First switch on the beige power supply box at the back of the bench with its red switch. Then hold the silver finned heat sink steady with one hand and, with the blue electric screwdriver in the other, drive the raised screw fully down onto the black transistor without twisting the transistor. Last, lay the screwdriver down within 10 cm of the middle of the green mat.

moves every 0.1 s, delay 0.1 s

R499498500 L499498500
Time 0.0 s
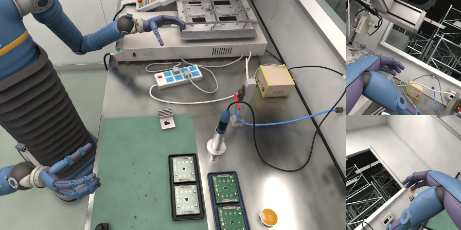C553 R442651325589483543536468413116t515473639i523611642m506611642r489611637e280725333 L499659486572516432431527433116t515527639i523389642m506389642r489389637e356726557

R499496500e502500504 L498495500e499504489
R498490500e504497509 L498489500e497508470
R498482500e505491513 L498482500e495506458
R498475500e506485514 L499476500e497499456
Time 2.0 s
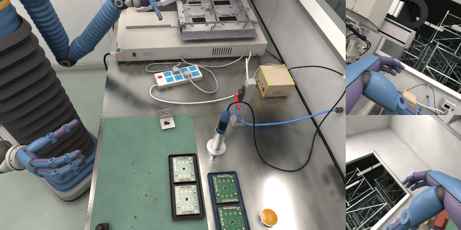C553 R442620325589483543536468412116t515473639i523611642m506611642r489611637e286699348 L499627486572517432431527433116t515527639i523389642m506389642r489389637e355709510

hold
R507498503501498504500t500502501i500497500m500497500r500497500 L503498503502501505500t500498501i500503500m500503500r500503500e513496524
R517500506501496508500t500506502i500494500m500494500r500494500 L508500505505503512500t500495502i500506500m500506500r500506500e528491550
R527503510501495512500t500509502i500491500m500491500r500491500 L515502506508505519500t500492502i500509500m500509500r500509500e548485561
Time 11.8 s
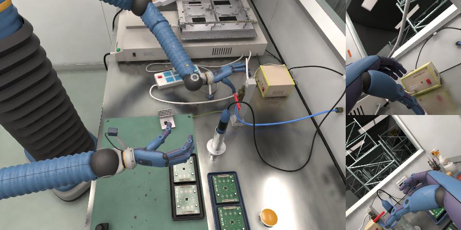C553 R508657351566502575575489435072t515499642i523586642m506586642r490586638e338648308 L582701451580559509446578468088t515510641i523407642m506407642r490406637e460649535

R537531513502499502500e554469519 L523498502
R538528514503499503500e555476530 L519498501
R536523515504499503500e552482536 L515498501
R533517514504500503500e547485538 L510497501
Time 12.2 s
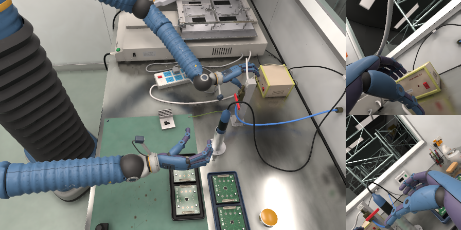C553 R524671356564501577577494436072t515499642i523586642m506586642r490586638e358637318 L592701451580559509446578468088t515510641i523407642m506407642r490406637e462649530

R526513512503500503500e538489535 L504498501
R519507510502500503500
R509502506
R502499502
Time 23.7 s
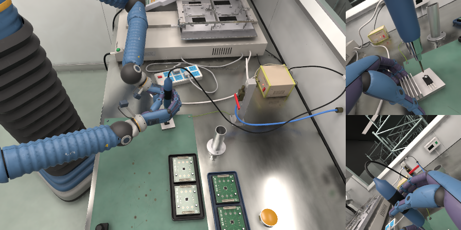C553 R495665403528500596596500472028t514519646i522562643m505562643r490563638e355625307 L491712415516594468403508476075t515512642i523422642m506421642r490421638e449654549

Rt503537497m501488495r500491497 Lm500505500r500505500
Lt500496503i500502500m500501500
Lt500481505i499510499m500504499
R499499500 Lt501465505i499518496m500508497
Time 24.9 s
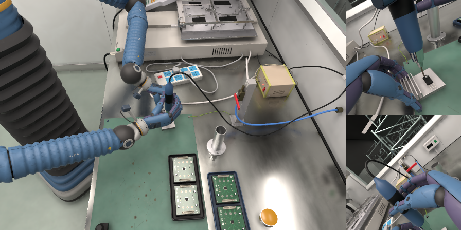C553 R495670403528500596596500472027t515521647i523562643m506562643r489563638e356627309 L491711415516593468403508476061t514500645i523424642m506424642r490428638e449654549

R499501500
R498502500
R498503500
R498504499
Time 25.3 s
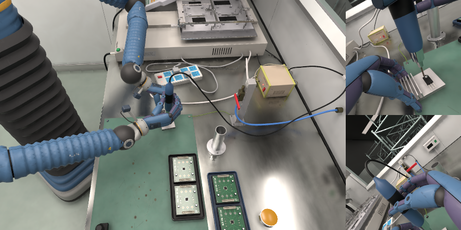C553 R496671403528500596596500472027t516521647i523562643m506562643r489562638e356627310 L491711415516593468403508476061t514500645i523424642m506423642r490428638e449654549

R498504499
R498505499
hold
Lt505463502
Rt499536495
hold
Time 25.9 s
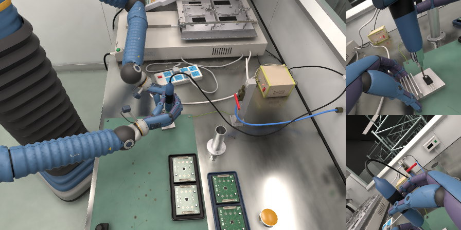C553 R496671403528500596596499472027t517521647i523562643m507562643r490562638e357627310 L491712415516593468403508476061t514500645i523424642m506423642r490428638e449654549

hold
hold
R497496500
R498488500t498536495i497477490
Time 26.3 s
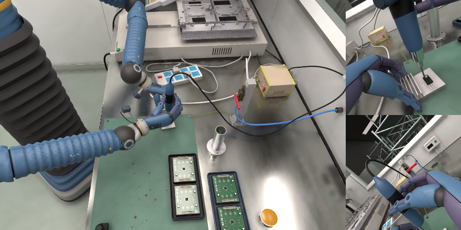C553 R496671403528500596596500472028t516520646i523562643m507562643r489563638e356627310 L491712415516593468403508476061t515500645i523424642m506423642r490428638e449654549

R499483500
R499481500
R498487501t501535496m499488495
R498493500 Lt505462502
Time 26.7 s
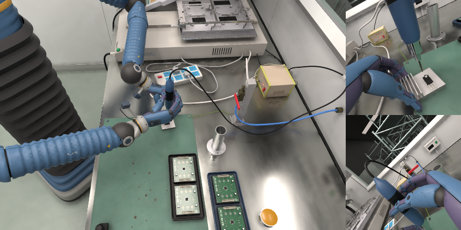C553 R496666403528500596596500472028t514519645i523563643m506563643r489563639e356625308 L491712415516593468403508476061t515500645i523424642m506423642r490428638e449654549

hold
hold
hold
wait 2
R499498500
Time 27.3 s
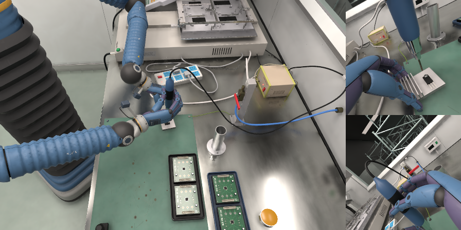C553 R496665403528500596596500472029t514519645i523563643m506563643r489564639e356625308 L491712415516593468403508476061t516500645i523424642m506424642r490428638e449654549

hold
hold
Rt502535497r501490496
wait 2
R503503484
R506509471
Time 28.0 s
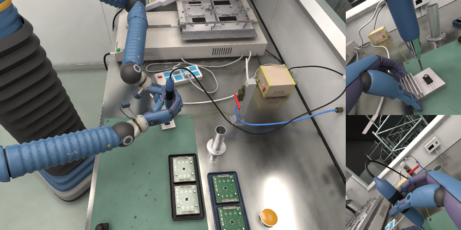C553 R496666402528500596596500472028t515520645i523563643m506563643r490563639e356624308 L491712415516593468403508476061t516500645i523423642m506423642r490428638e449654549

R505508475
R500506492e507497505
R498504500e505501505
R499502501e505501505
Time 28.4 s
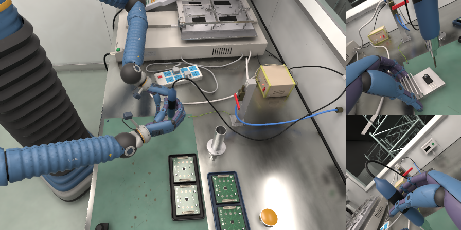C553 R498670394528500596596500472028t515520645i523563643m506563643r490564639e358622308 L491712415516593468403508476061t516500645i523423642m506424642r490428638e449654549

R499501500
R498500500t503535497
Lt502462501i497526492
R498500500
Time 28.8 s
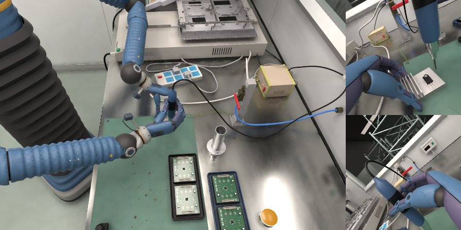C553 R498671394528500596596500472028t515520646i523563643m506563643r490563639e358622309 L491712415516593468403508476061t516500645i523423642m506424642r490428638e449654549

R499500500
R499500500
R499499500
R498499500
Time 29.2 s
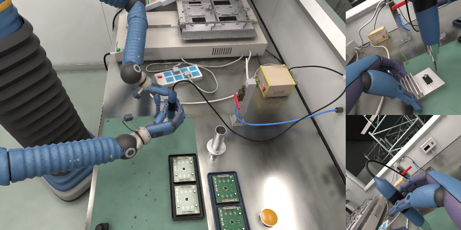C553 R498672394528500596596500472028t515520646i523563643m506563643r490563639e358622309 L491711414516593468403508476062t515501644i522423642m506423642r490428638e449654549

R498499500
hold
hold
hold
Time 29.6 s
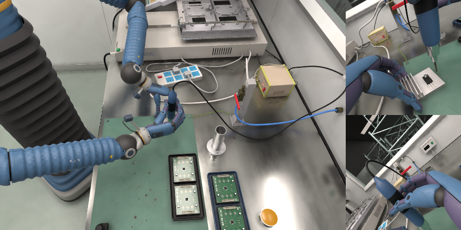C553 R498673394528500596596500472028t515520646i523563643m506563643r490563639e358623309 L491711414516593468403508476063t515501644i522423642m506423642r490428638e449654549

hold
hold
hold
R498499500
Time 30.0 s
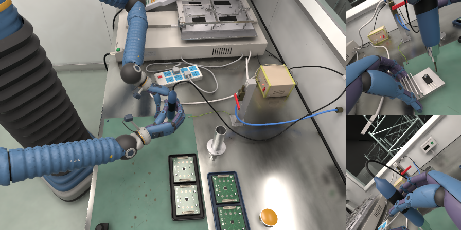C553 R498673394528500596596500472028t515520646i523563643m506563643r490563639e358623309 L491711414516593468403508476063t515501644i522423642m506423642r490428638e449654549

hold
Lt502459503
R499498500
hold
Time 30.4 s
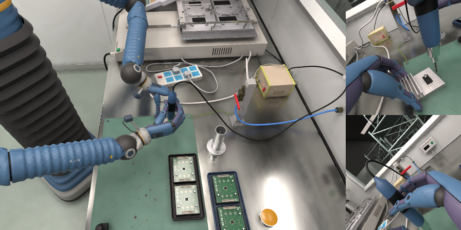C553 R498673394528500596596500472028t515520646i523563643m506563643r490563639e358623309 L491712414516593468403508476059t515498646i522423642m506423642r490428638e449654549

Lm500516495
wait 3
R498498500
R498499500
hold
hold
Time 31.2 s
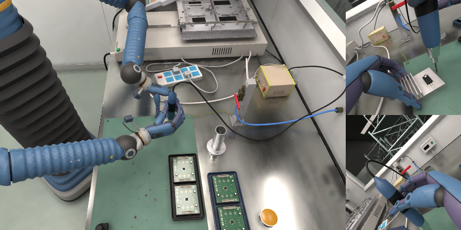C553 R498674394528500596596500472028t515520646i523563643m506563643r490563639e358623309 L491712414516593468403508476058t515497646i523423642m506423642r490428638e449654549

hold
hold
R499488500
R499479500
R499476500
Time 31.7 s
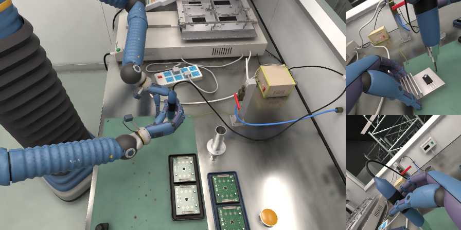C553 R498670394528500596596500472028t515520646i523563643m506563643r490563639e358622308 L491712414516593468403508476058t515497646i522423642m506423642r490428638e449654549

R498480500 Lt502465500
R498486500
hold
hold
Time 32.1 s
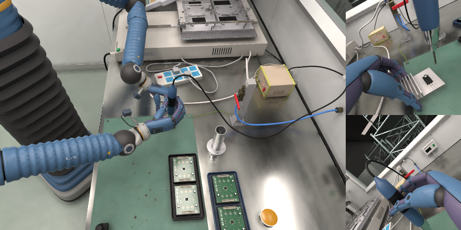C553 R498665394528500596596500472028t515520646i523563643m506563643r490563639e357619307 L491712414516593468403508476061t515500645i522423642m506423642r490428638e449654549

Rt501535496i497477491
hold
hold
hold
R498499508
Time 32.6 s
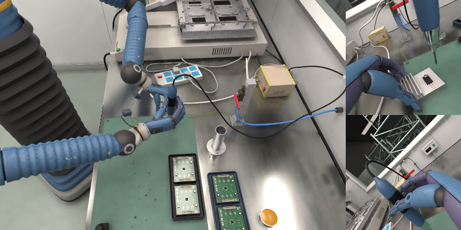C553 R498666394528500596596500472028t515520645i523563643m506563643r490563639e357619307 L491711414516593468403508476061t515500645i522423642m506423642r490428638e449654549

R497500516
R496503519
R496503516
R497504511
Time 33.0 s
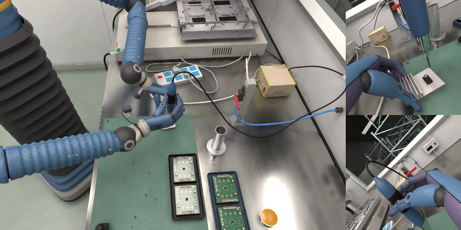C553 R497667400528500596596500472028t515520645i523563643m506563643r490563639e357624309 L491711414516593468403508476061t515500645i523423642m506423642r490428638e449654549

R498503506 Lt503461502
hold
R498499500
hold
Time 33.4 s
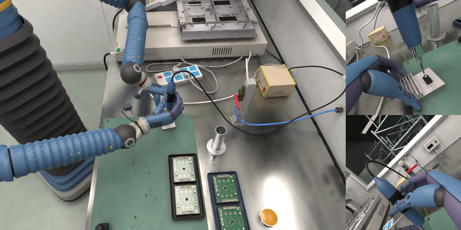C553 R497669402528500596596500472028t515520645i523563643m506563643r490563639e357626310 L491712414516593468403508476060t515499645i523423642m506423642r490428638e449654549

hold
hold
R498498499
R497499499
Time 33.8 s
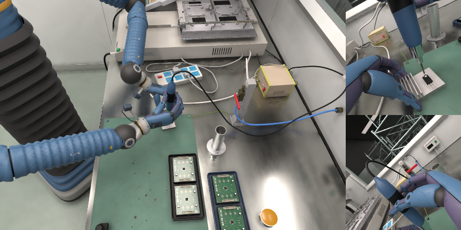C553 R497669402528500596596500472028t515520645i523563643m506563643r490563639e357626310 L491712414516593468403508476060t515499645i523423642m506423642r490428638e449654549

R497500499
R498501500
R499501500
R499501501
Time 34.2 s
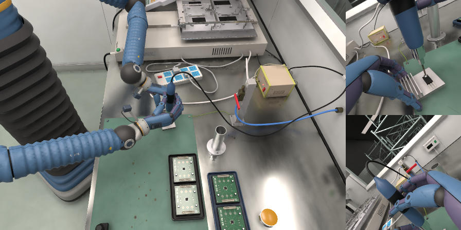C553 R497670402528500596596500472028t515520645i523563643m506563643r490563639e357626310 L491712414516593468403508476060t515499645i523423642m506423642r490428638e449654549

R498500501
R498500500
R498501500
R498502500
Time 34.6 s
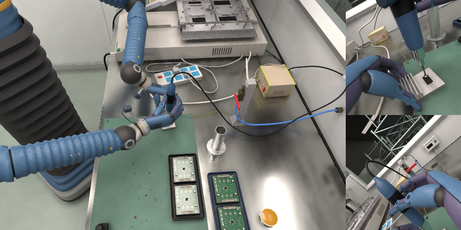C553 R497671402528500596596500472028t516520645i523564644m506563643r490563639e357627310 L491712414516593468403508476060t515499645i523423642m506423642r490428638e449654549

R498502500
R498502500
R498501500
R498501500
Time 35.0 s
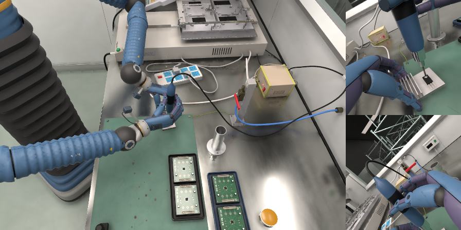C553 R497672402528500596596500472028t516520645i523564644m506563644r490563639e357627310 L491712414516593468403508476060t515499645i523423642m506423642r490428638e449654549

hold
hold
hold
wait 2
R498487500e503492499 Lt501481502i499514497m500509498
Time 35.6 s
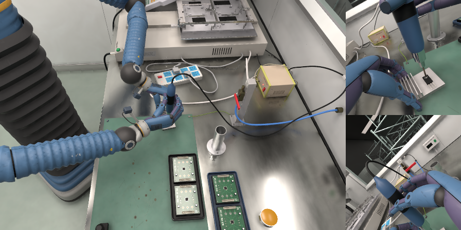C553 R497672402528500596596500472028t516521645i523564644m506563644r490564639e357627311 L491712414516593468403508476060t515499645i523423642m506423642r490428638e449654549

R498475499499501501500e502486494 Lt501500500i500501500m500501500
R495470493493502505500e494477484 Lt500501501i500499500m500499500r500499500
R490479487486503511500 Lt500500501
R488485479480504514500 Lt500499499i500499500m500499500r500498500
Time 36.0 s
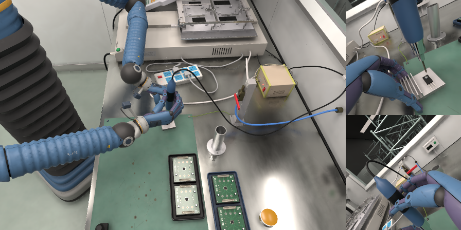C553 R496665400530508595595503470028t516521645i523564644m506563644r490564639e354620304 L491712415516594468403508476064t515501645i523422642m506422643r490428638e449654549

R489494475477505515500 L498497500i500499500m500499500r500498500
R491501469475506515500 L497489503t500505498i500495500m500495500r500494500
R492506464474506514500 L496478507t500513498i500487500m500487499r500488500
R492510460474505512500e504462492 L494464512t500520496i500481499m500481499r500484500
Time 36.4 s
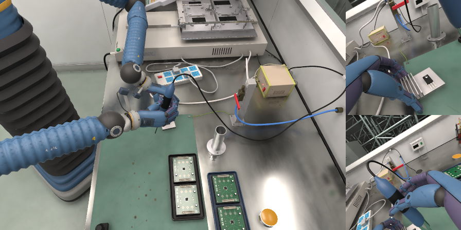C553 R493666390531540586592512461028t516521645i523564644m506563644r490564639e349614298 L490710415516594468403508476068t515503644i523419642m506419643r490425638e449654549

R491516457474505510500e504465494 L492455514t500518496i500483499m500483499r500481500
R491520456475504508500e504473497 L492456514t500510498i500491500r500484500
R490523456476502507500t499534497e505478499 L492462512m500497500
R488525458477500507500e507480501 L494471509t500500501
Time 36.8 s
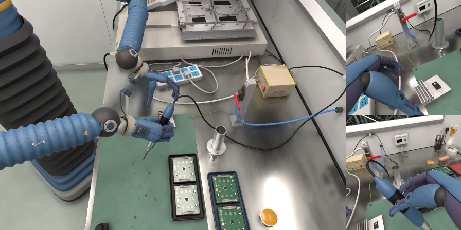C553 R489676369528575560586508450028t516521645i523564644m506563644r490564639e348599294 L488693421516593468403508476109t515523640i523399642m506399642r490401638e452644556

R487528460476499508500e510483504 L496479506
R486529463475498509500e513484507 L497488503t500498501
R485529465475496510500e517482510 Lt500498501
R483530469475494511500e519483512 Lt500497501
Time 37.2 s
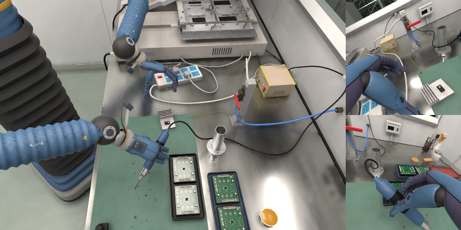C553 R484690351517593532587501450028t514520646i523563644m506563644r490564639e352592295 L486686423516593468403508476108t515522641i523399642m506399642r490399638e453641558

R484530474475493511500t502535496e523487516 L499498500
R487529484481494509500e521498516 L499498500t500498500
R492525492488496506500e512514511 Lt500498500
R495524497494498503500e503529506
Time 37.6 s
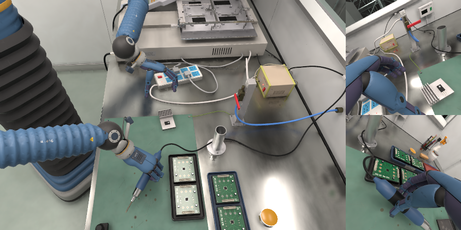C553 R478703340503600503591499458028t514520645i523563644m506563644r490564639e357591300 L487686423516594468403508476105t515519641i523399642m506399642r490399638e453641558

R497521500e503529506
R498514500
R499509500t503535496
hold
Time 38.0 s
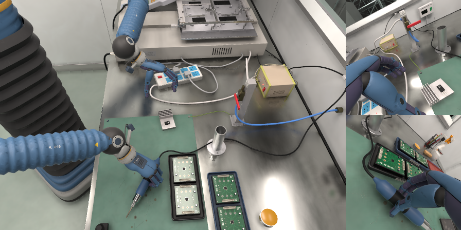C553 R477712339501600500591499459028t514520645i523563644m506563644r490564639e357599300 L487686423516594468403508476104t515518641i523399642m506399642r490399638e453641558

R499499501
hold
hold
Rt503535497m500487494
R499498500t502517500i498488496m500493497r500494498
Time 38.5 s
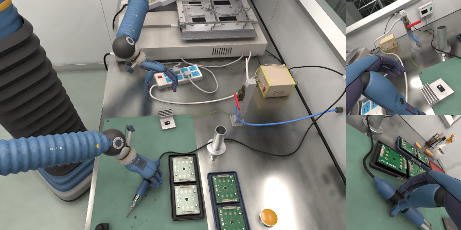C553 R477713339501600500591499459029t514520645i523563644m506563644r490564639e357599301 L487686423516594468403508476104t515518641i523399642m506399642r490399638e453641558

Rt499500500i500500501m499500500r500500501
Rt500499500i500501500m500501500r500501500
hold
Rt500501500i500501499m500501499r500501499
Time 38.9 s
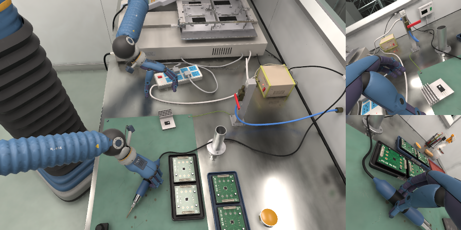C553 R477713339501600500591499459033t514517645i523565644m506565644r490566640e357599301 L487686423516594468403508476104t515518641i523399642m506399642r490399638e453641558

Rt500501500
Rt500496500i500505499m500505499r500505499
Rt500491499i500510499m500509499r500507498
Rt501486498i500511499m500510499r500510498
